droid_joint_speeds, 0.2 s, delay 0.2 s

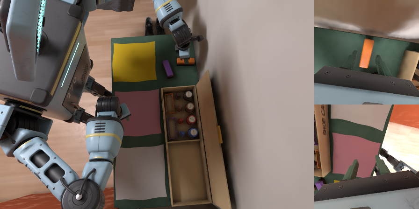R joints 117 29 -113 135 -96 75 -26, 293 -115 157, 6 -7 -100, -74 -67 0, 50. L joints 91 53 -96 97 67 -68 63, 524 325 76, 25 6 -97, 23 -97 0, 54. Torso joints 490. Base. Camera 491 -236 1039, -6 26 -96, 97 23 0

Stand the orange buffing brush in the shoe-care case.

[0.00, 0.00, 0.00, 0.00, 0.00, 0.00, 0.00, 0.55, -0.11, -0.05, -0.02, -0.09, -0.05, 0.10, -0.01, 0.54, 0.000, 0.000, 0.000, 0.00]
